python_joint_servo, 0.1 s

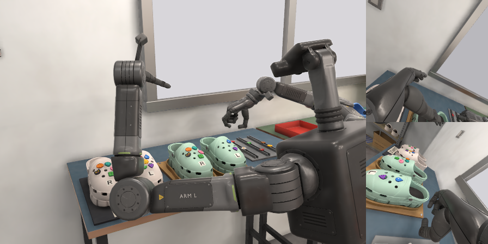R joints 109 52 -73 99 102 -64 -11, 570 -155 124, 11 11 -99, 52 84 15, 16, tips 17 25 107, 17 69 108, 6 43 74, -10 40 66, -22 39 60. L joints 91 47 -14 99 82 -82 76, 565 231 359, 21 -90 -38, -98 -21 -3, 96, tips 15 12 123, 21 -106 124, 4 -106 125, -13 -107 122, -28 -104 102. Torso joints 121. Base. Camera -279 761 509, 76 -58 -27, -61 -79 -3
right.servo_j([1.900, 0.914, -1.270, 1.731, 1.777, -1.117, -0.192])
right.gripper.move(0.016)
right.move_thumb(0.017, 0.025, 0.107)
right.move_index(0.017, 0.069, 0.108)
right.move_middle(0.006, 0.043, 0.074)
right.move_ring(-0.010, 0.040, 0.066)
right.move_little(-0.022, 0.039, 0.060)
left.servo_j([1.586, 0.822, -0.249, 1.724, 1.433, -1.430, 1.327])
left.gripper.move(0.096)
left.move_thumb(0.015, 0.012, 0.123)
left.move_index(0.021, -0.106, 0.124)
left.move_middle(0.004, -0.106, 0.125)
left.move_ring(-0.013, -0.107, 0.122)
left.move_little(-0.028, -0.104, 0.102)
torso.move(0.121)
base.move(0.000, 0.000, 0.000)

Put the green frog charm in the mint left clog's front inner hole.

right.servo_j([1.866, 0.917, -1.255, 1.528, 1.956, -1.266, -0.596])
right.move_index(0.017, 0.068, 0.108)
left.servo_j([1.580, 0.822, -0.249, 1.725, 1.433, -1.428, 1.326])
torso.move(0.122)
